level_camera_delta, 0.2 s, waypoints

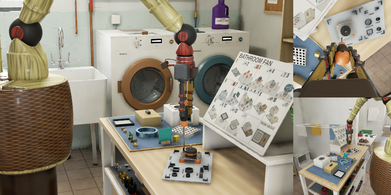R 141 422 1522, 1 100 1, -43 1 -90, 31. Base. Camera 616, 0 24 97, 100 0 0

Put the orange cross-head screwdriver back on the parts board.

R500485502499503500495
